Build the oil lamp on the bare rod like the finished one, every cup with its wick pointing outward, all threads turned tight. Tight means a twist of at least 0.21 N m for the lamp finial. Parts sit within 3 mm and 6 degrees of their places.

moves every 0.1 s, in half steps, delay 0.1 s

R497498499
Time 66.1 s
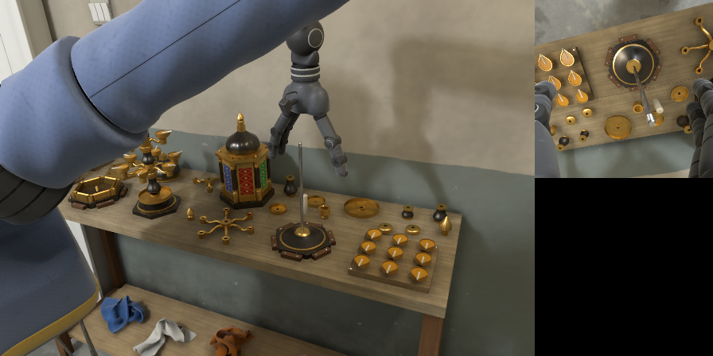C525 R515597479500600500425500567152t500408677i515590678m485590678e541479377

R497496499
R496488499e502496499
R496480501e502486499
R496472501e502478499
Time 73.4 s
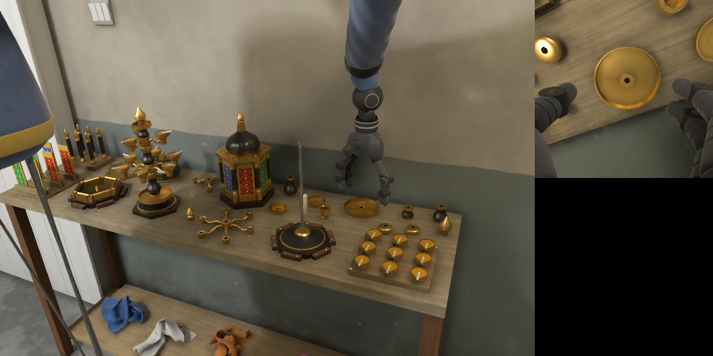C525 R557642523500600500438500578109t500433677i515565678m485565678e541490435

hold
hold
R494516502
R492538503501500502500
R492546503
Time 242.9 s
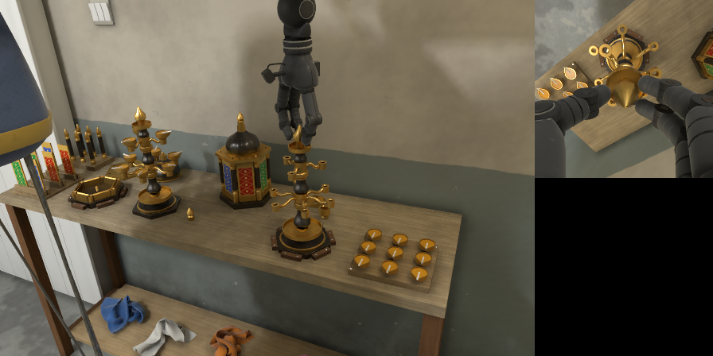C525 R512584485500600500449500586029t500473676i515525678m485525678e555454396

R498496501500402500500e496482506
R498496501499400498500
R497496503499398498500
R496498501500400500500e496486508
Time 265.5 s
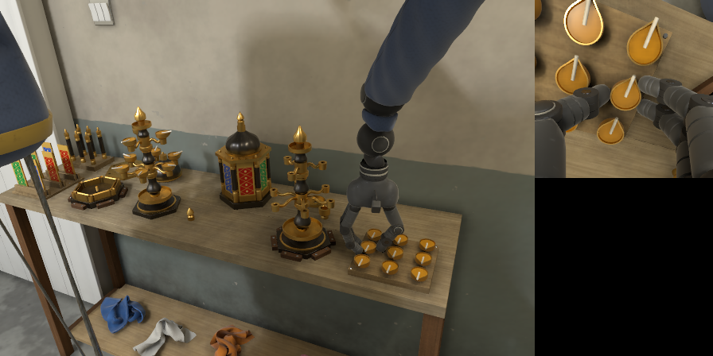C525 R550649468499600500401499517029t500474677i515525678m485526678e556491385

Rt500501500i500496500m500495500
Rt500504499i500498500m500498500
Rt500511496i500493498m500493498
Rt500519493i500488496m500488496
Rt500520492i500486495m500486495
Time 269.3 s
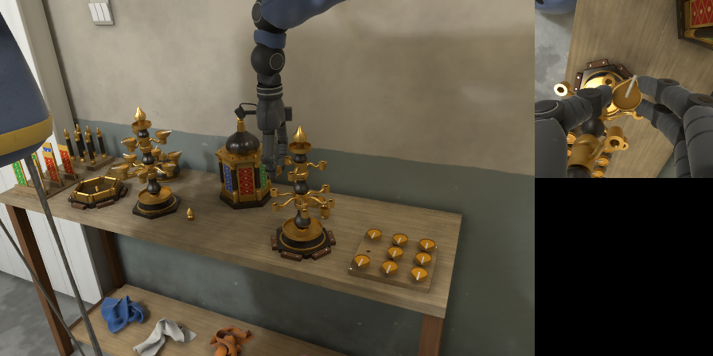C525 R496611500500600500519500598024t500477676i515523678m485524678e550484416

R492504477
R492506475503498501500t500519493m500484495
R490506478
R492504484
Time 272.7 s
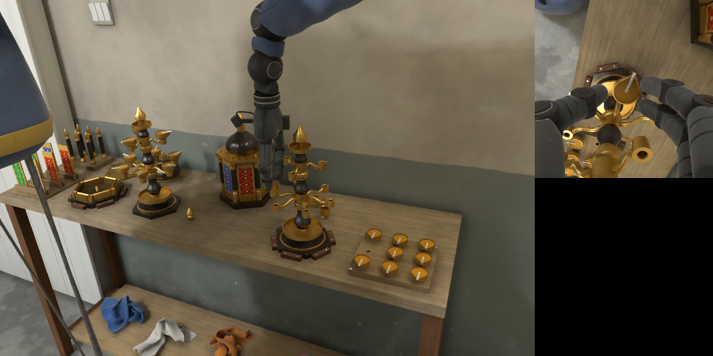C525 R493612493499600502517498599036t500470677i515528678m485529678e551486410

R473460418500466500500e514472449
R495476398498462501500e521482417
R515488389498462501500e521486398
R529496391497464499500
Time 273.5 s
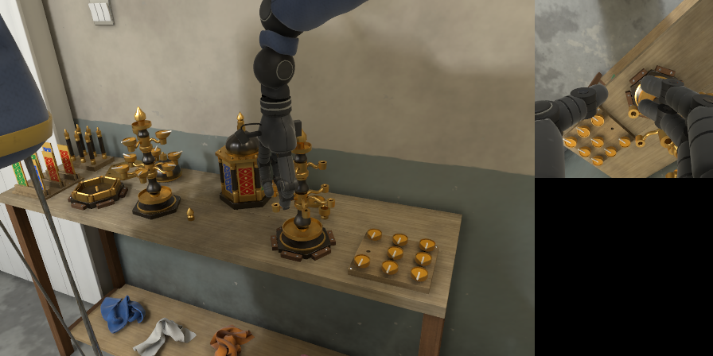C525 R501607455499600501466499594036t500470677i515528678m485529678e558479375

R596544478499468498500e497504442
R597550493499468498500
R594554504499468498500
R592560511499468498500
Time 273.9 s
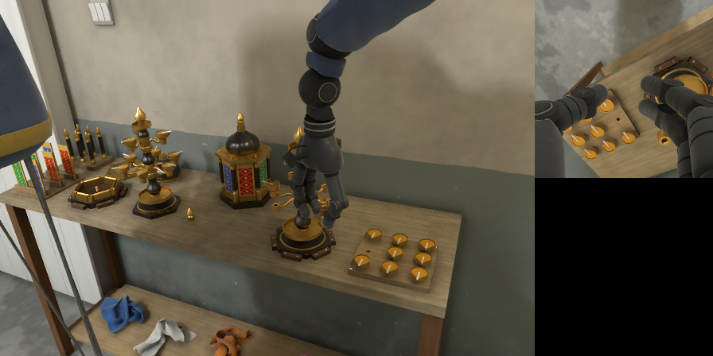C525 R522617451499600500445500583036t500470677i515528678m485529678e557480362

R587564515501468497500
R577566516501470497500e499522522
R559562514501480497500
R540552512501490497500
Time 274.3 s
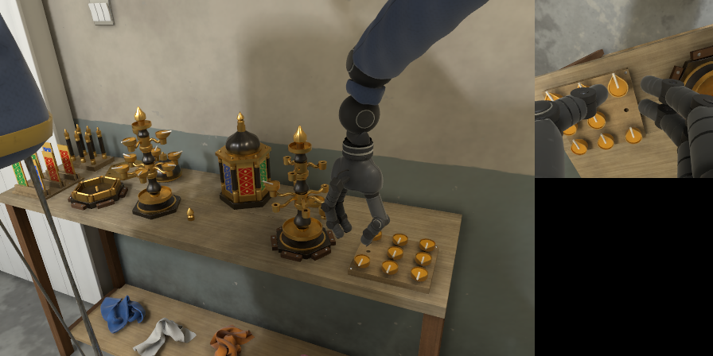C525 R540632453499600499428500569036t500470677i515528678m485529678e557484364

R516530505
hold
R497496499
hold
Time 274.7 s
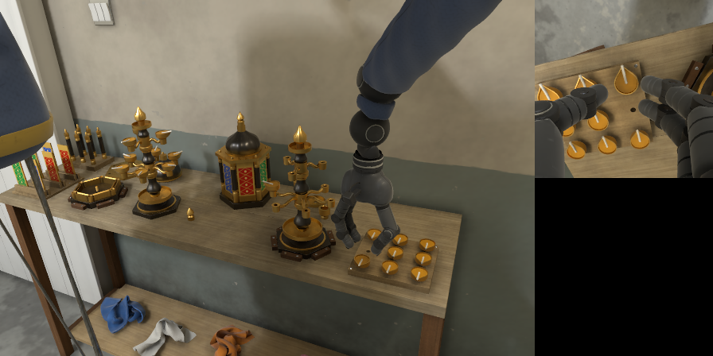C525 R544637454500600500426500567036t500470677i515528678m485529678e557487367

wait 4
R496496501
hold
hold
R498498501
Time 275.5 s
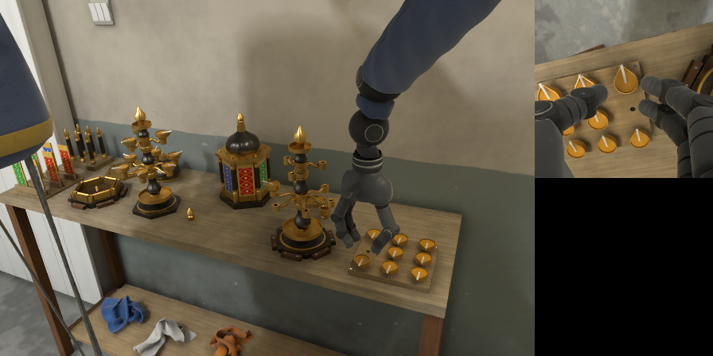C525 R544637455500600500426500567036t500470677i515528678m485529678e557487367

R498508501
R496526499500498500500
R496538499
R497538499
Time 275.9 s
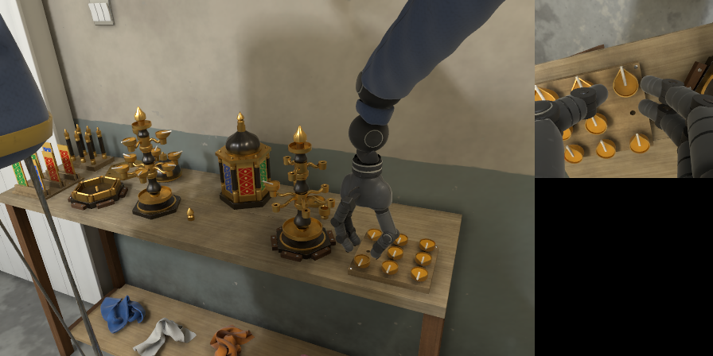C525 R544641455500600500425500567036t500470677i515528678m485529678e556489368

R498532501e498518511
R496526499e498514511
R498514501e498510507
R497504499
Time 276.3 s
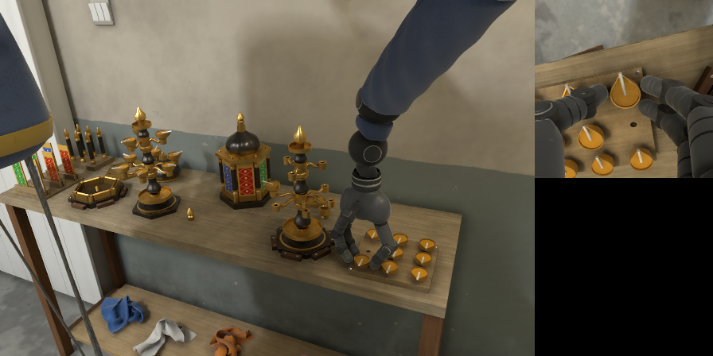C525 R544648455500600500425500567036t500470677i515528678m485529678e556493371

hold
Rt500505500i500496500m500496500
Rt500506500i500495500m500495500
Rt500506500i500495500m500495500
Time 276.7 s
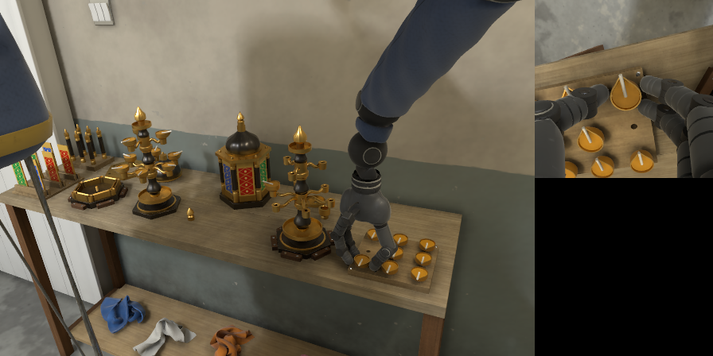C525 R544649455500600500425500567035t500471677i515528678m485528678e556493371

Rt500506500i500495500m500495500
Rt500504498i500498499m500498499
Rt500511495i500492497m500492497
Rt500518492i500487495m500487495
Rt500519493i500485495m500485495
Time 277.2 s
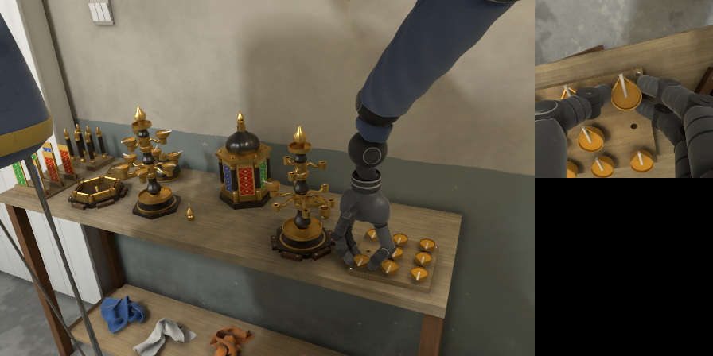C525 R544649455500600500425500567026t500476676i515524678m485525678e556494371

hold
hold
R498478501
R495456497
R478436491500504500500
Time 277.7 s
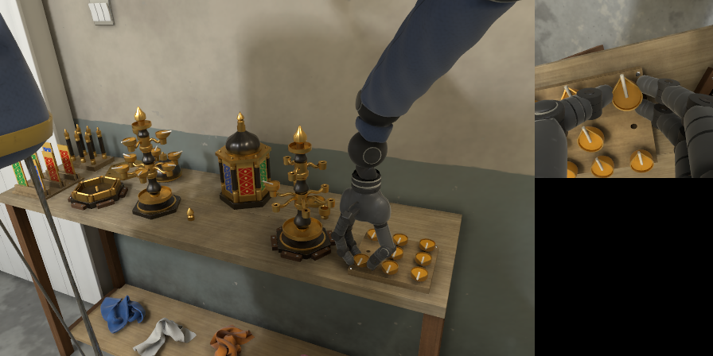C525 R544648455500600500425500567024t500477676i515524678m485524678e556493370

R456430481500510500500e504470467
R435428476500516500500e502474468
R420434476500520500500e501478472
R410438478500522500500e500484481
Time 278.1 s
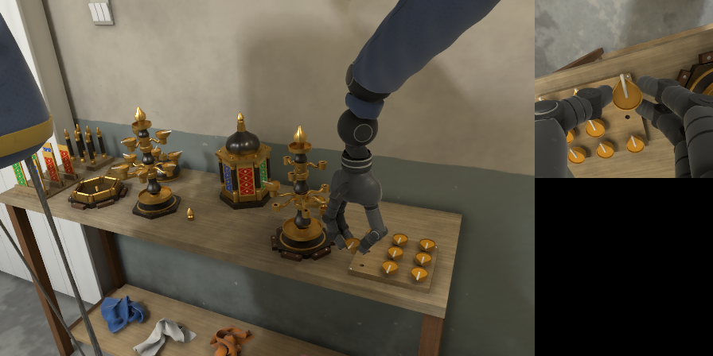C525 R536634451500600501430500571024t500477676i515524678m485524678e557487363

R408442483498522501500e501488496
R404446490498522501500e503490508
R403448501498522501500
R406454521498522501500
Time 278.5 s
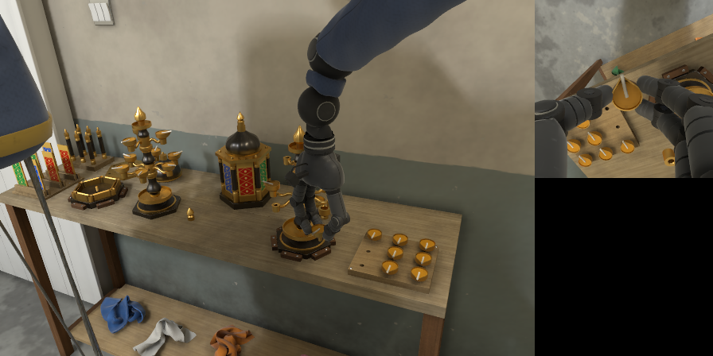C525 R517622447501600501443500582024t500477676i515524678m485524678e557483362

R412460545499522503500
R424466570499524503500e498498596
R443474587498524501500e495494609
R462480599500522500500e489500605
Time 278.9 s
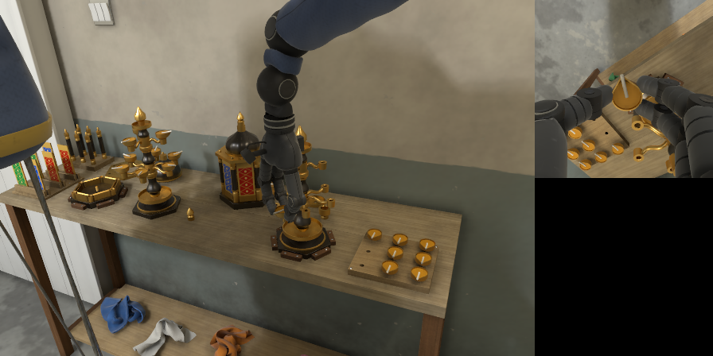C525 R499613456500600500457500590024t500477676i515524678m485524678e557483377

R478488603500520500500e487504593
R491494585e488500572
R496496565
R498496537
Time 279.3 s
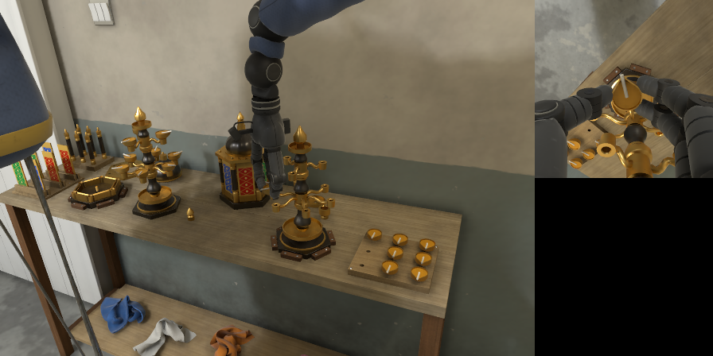C525 R494611476500600499470501595024t500477676i515524678m485524678e555482399

hold
R498498501
R497498499
R497498499
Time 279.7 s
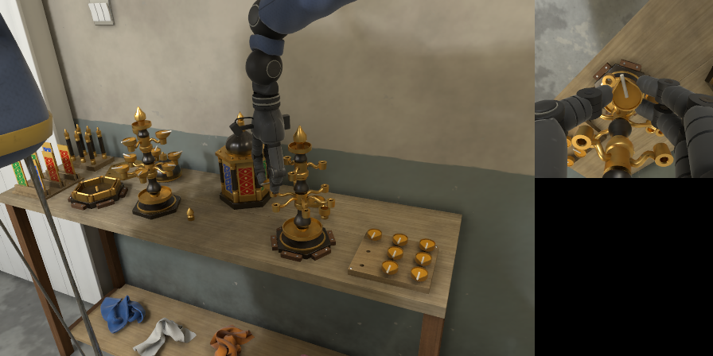C525 R494611481500600500470501595024t500477676i515524678m485524678e554482402

R498500494
R500502487501502502500
R503504478501502504500
R506506473501500504500
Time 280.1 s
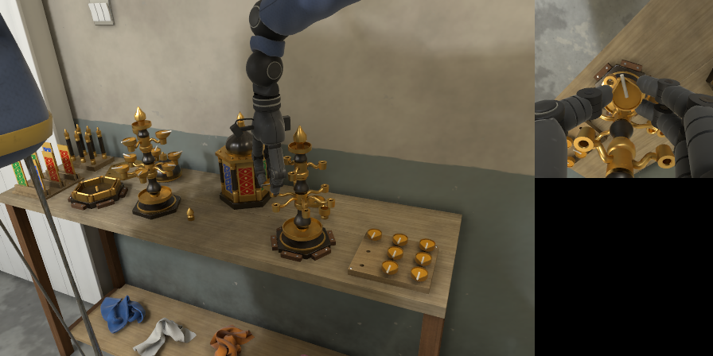C525 R495612480500600500470500595024t500477676i515524678m485524678e554483401

R504506475501500504500
R502506482
R499506492
R499508498
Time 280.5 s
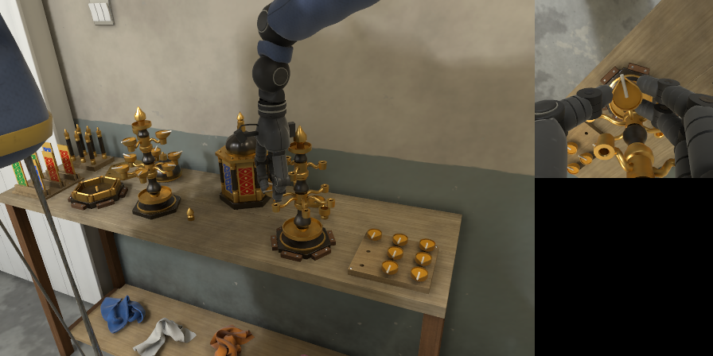C525 R496613475497600501470498595024t500477676i515524678m485524678e555484394

R498508501
R497508499
hold
hold
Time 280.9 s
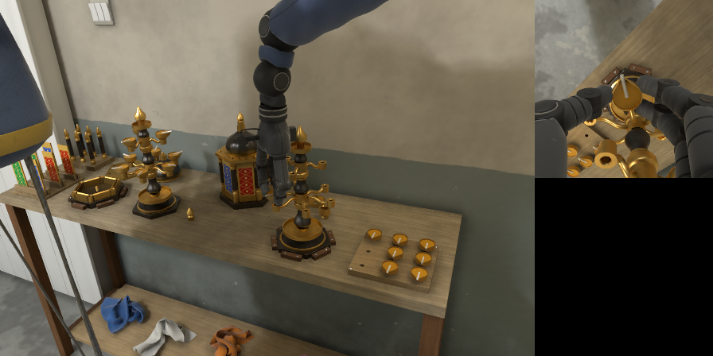C525 R496616475497600501470499595024t500477676i515524678m485524678e555486393

hold
hold
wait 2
R496498499
hold
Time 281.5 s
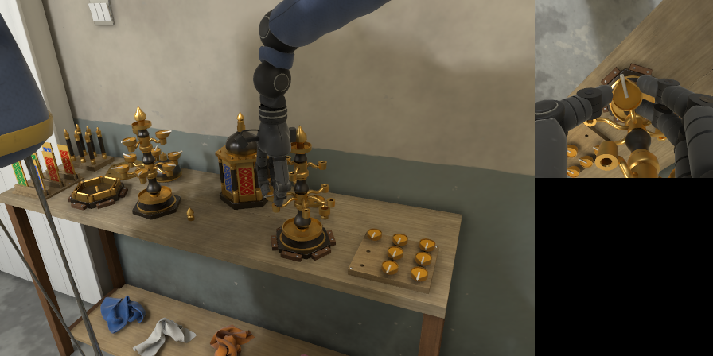C525 R496616474497600501470499596024t500477676i515524678m485524678e555486393

hold
R496504499
R496510499
R497510497
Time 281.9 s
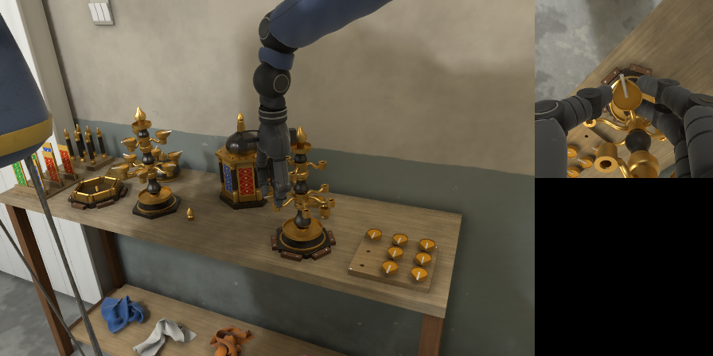C525 R496617475497600501470499596024t500477676i515524678m485524678e555486394

R497508497
Rt500516494i500484495m500484495
R496500499
R496498499
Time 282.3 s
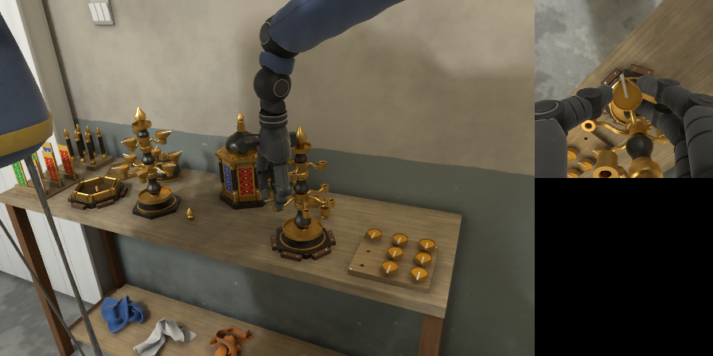C525 R496619474497600501470498596024t500477676i515523678m485524678e555488393

hold
Rt500513496i500488496m500488496
Rt500504499i500496499m500496499
Rt500499500i500501500m500501500
R496498499498500501500t500498500i500502500m500502500
Rt500497500i500503500m500503500
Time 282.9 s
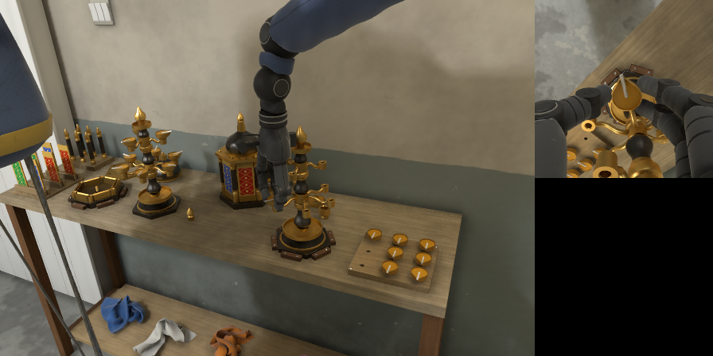C525 R496619474497600501470499596027t500475676i515525678m485525678e555488393

Rt500497500i500503500m500503500
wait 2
Rt500498500i500501500
hold
Rt500498500i500501500
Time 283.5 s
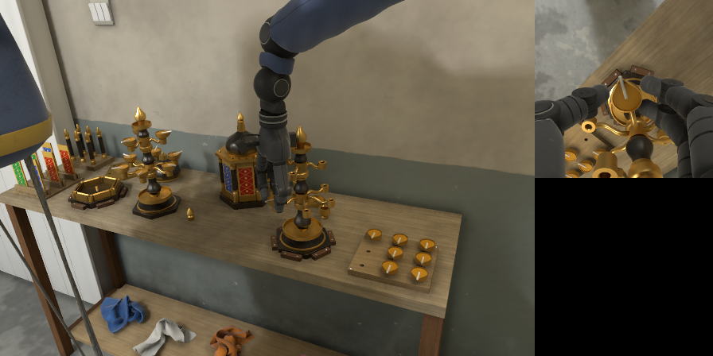C525 R496619474497600500470499596035t500471677i515528678m485529678e555488394

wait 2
R497476499
R496454495e508470485
R492442469500494500500e510460467
R492444439500488500500
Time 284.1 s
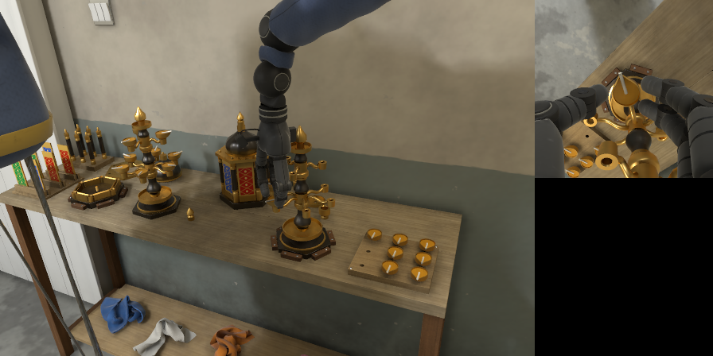C525 R496614474497600500470499596036t500470677i515529678m485529678e555485393

R508458417499482498500
R531476411499478498500
R562496426497476499500
R586510450498478501500e500492407
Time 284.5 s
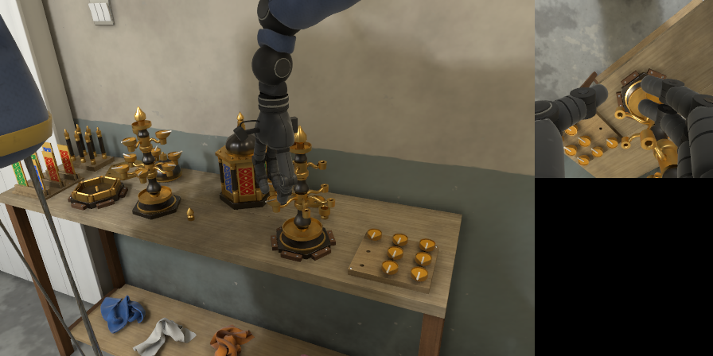C525 R498606459498600501459499591037t500470677i515529678m485529678e557479377

R597520476500480500500e498490431
R600524490499482498500
R602524497499482496500
R601526500499484498500
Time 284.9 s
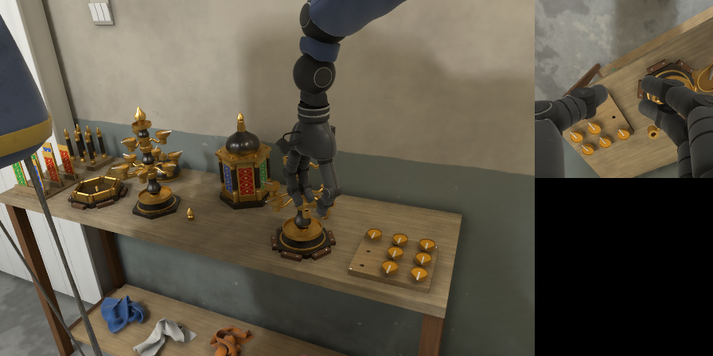C525 R519610451498600500445499584037t500470677i515529678m485529678e557477362

R602528502501484497500
R601530504501484497500e499504492
R599530505501484497500e500504506
R599532507501484497500
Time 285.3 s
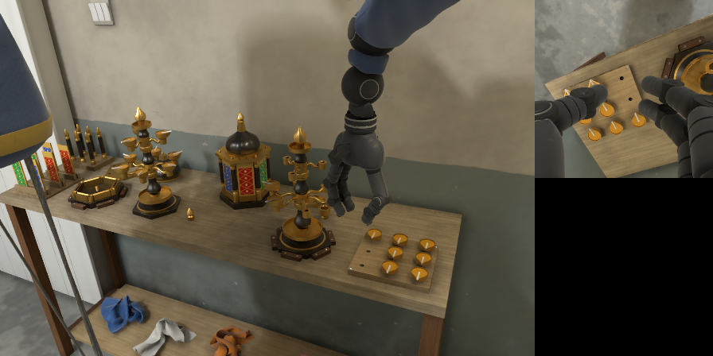C525 R541617452498600500435499576037t500470677i515529678m485529678e557478358

R599536507501484497500
R597540505501484496500
R592546505501482496500
R583550504501482497500e500522538
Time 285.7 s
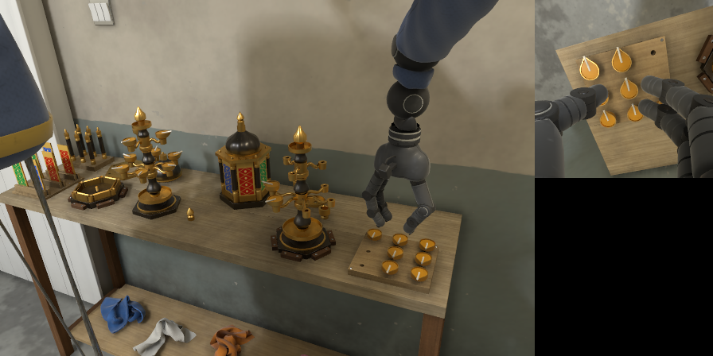C525 R563625453499600500427500568037t500470677i515529678m485529678e557481361

R563552504501490497500
R541548503
R515528501
R502506499
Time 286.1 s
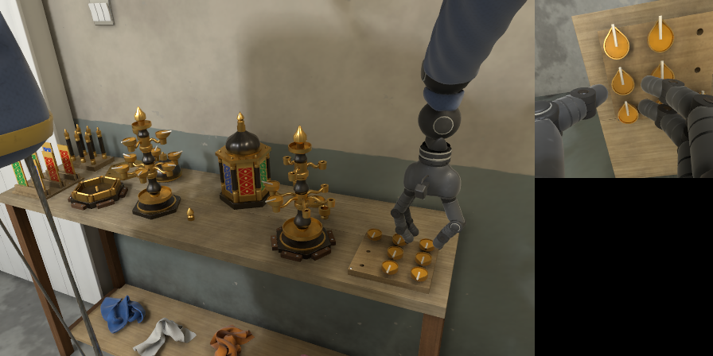C525 R577636454499600500421500562037t500470677i515529678m485529678e557485368

hold
hold
hold
hold
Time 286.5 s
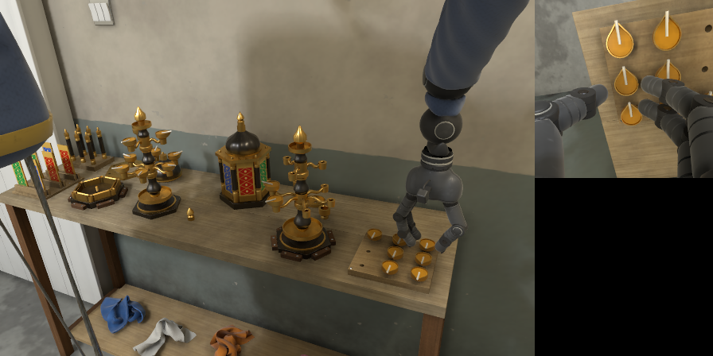C525 R578637454500600500422500562037t500470677i515529678m485529678e557486368

R498498501
hold
hold
hold
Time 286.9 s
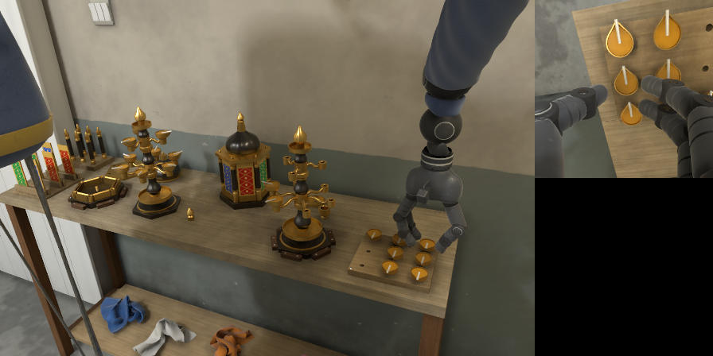C525 R578638454500600500422500562037t500470677i515529678m485529678e557486368

R496514501500498500500
R497532503500496500500
R497540503
R496534501
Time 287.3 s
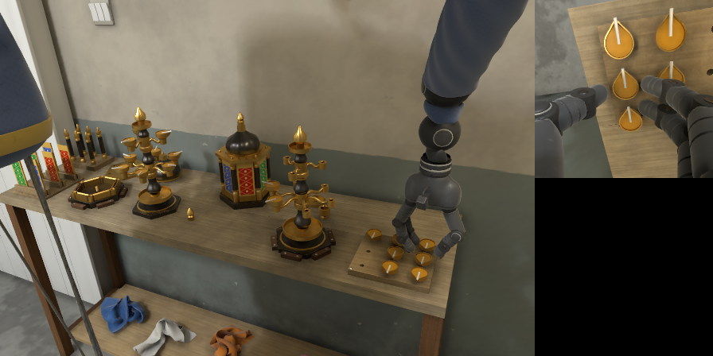C525 R578642454500600500420500561037t500470677i515529678m485529678e557488370

R496528499
R497520499
R497508499
hold
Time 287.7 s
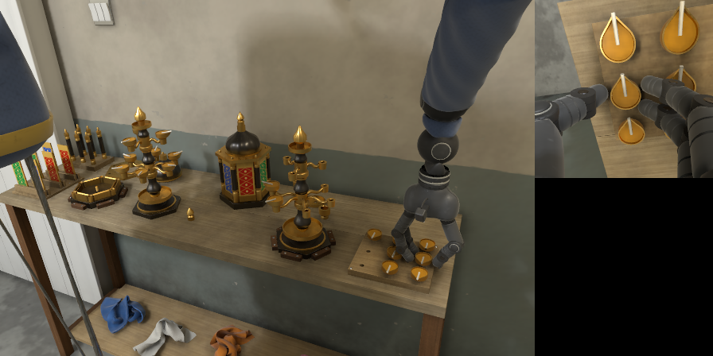C525 R578649454500600500421500561036t500470677i515528678m485529678e556492372

hold
Rt500505500i500495500m500495500
hold
Rt500505500i500495500
Rt500505500i500495500m500495500
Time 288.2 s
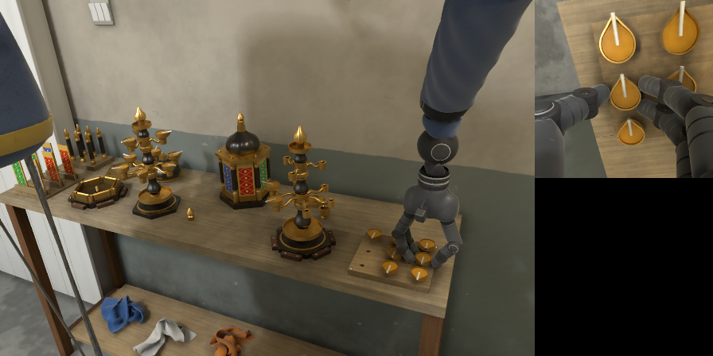C525 R578649454500600500420500561030t500473677i515525678m485526678e556493372

Rt500503499i500498499m500498499
Rt500510496i500493497m500493497
Rt500517493i500487495m500488495
Rt500519492i500486495m500486495
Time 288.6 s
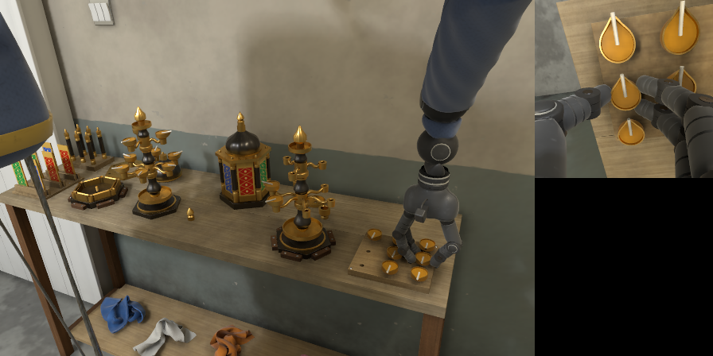C525 R578649454500600500421500561025t500475676i515523678m485524677e556492372

Rt500518493i500486495m500486496
hold
hold
hold
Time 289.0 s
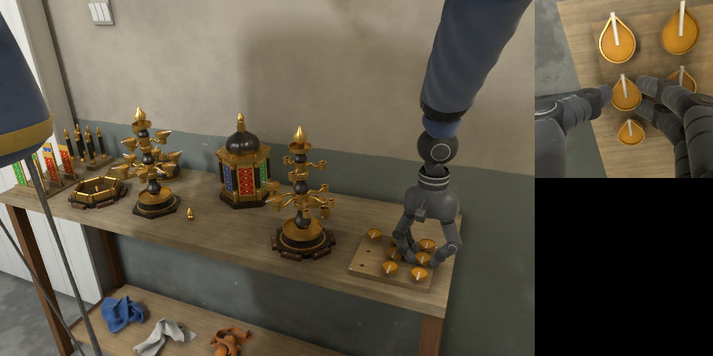C525 R578649454500600500421500561024t500476676i515523677m485524677e556493372

R498476501e502488499
R496454501500496500500e504474494
R489440510500482500500e504466501
R479440518500464500500
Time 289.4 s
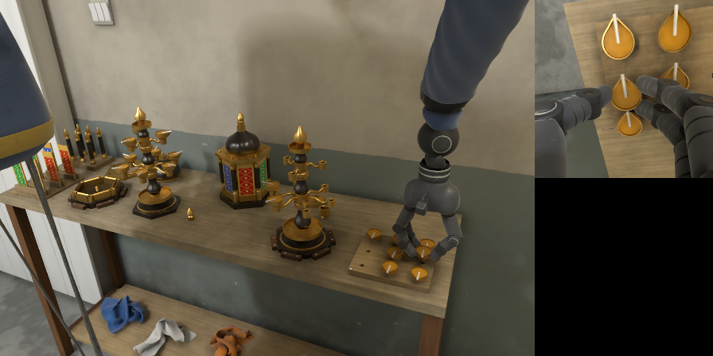C525 R578643455500600500419500559024t500476676i515523677m485524678e557489371

R472450524500448500500
R472462524498438501500
R472466529498434501500
R472472529500434500500e501492521
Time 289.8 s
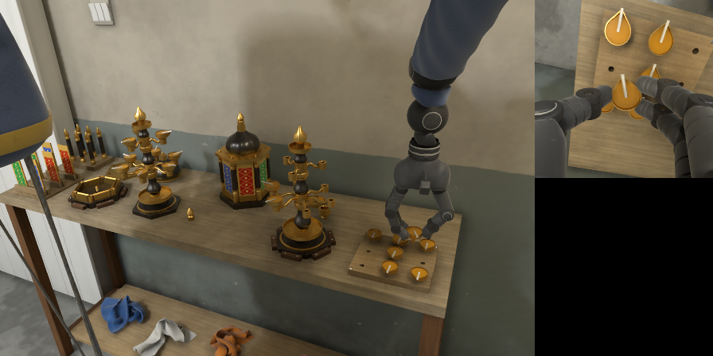C525 R572633460500600500403500523024t500476676i515523677m485524678e557482372

R468472530500432500500e500496519
R467474526498434501500
R467472532500434500500
R465472533500432500500
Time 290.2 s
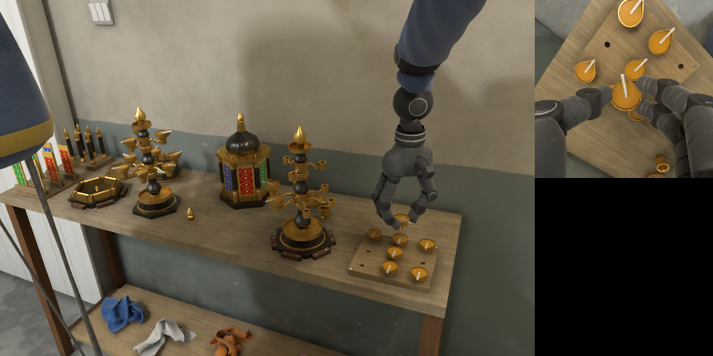C525 R566628466500600500404500474024t500476676i515523677m485524678e557479376

R465474533500434500500e499500522
R463474534500434500500e498502526
R464476531498434501500e497492528
R465474535500434500500e497480541
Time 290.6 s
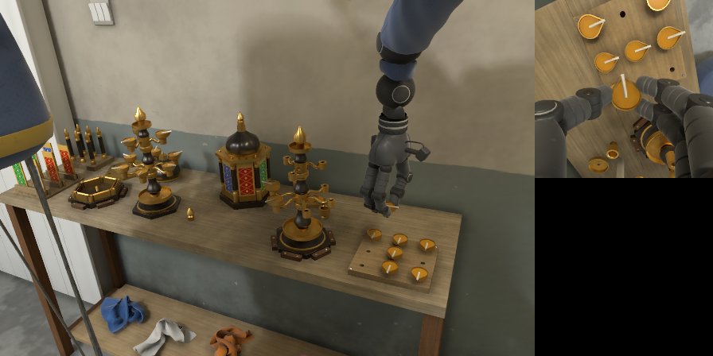C525 R559623473500600500428500431024t500476676i515523677m485524678e557476381

R463480534500434500500
R461476534500434500500e497494528
R460476532500432500500e497508522
R462478530498432501500
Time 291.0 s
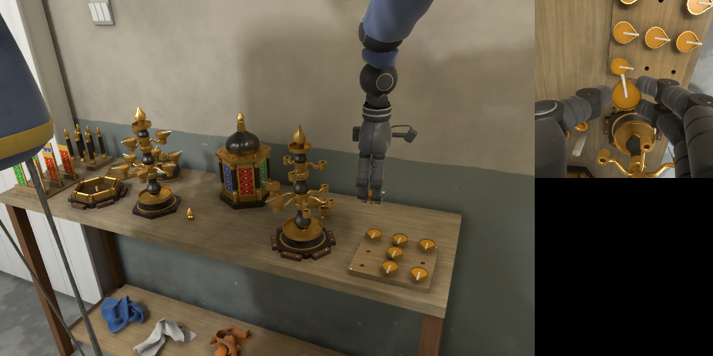C525 R552619480500600500469500405024t500476676i515523677m485524678e557472389

R464476531500434500500
R460482532500434500500
R460480532500434500500
R460480532500434500500
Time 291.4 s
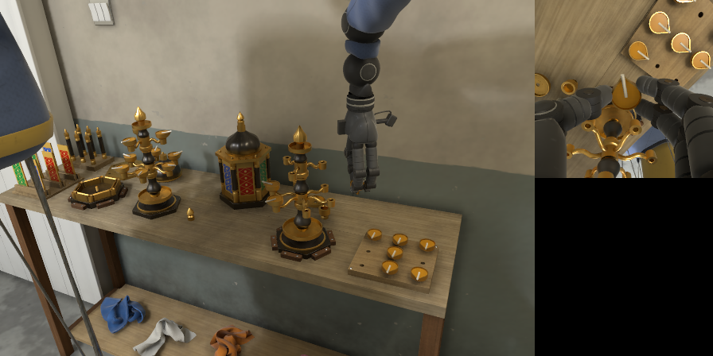C525 R544615487500600500518500402024t500476676i515523677m485524678e556470395

R458480533500432500500e495504529
R460482530498432501500e495506529
R459486529498434501500e493492536
R459486529500434500500e489484542
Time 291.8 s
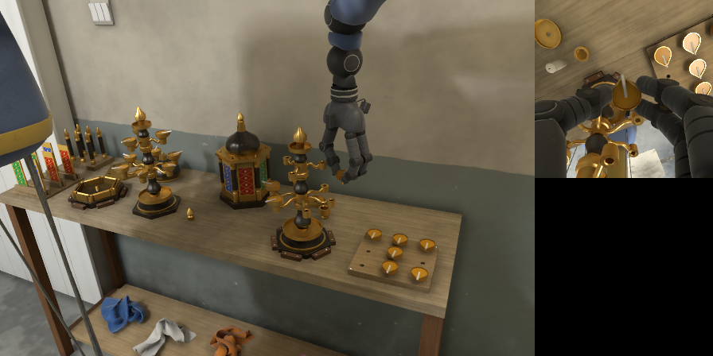C525 R536612494500600500563500422024t500476676i515523677m485524678e554468402

R456486527500432500500e489478542
R454490526500432500500
R451490525500434500500
R448496522500438500500
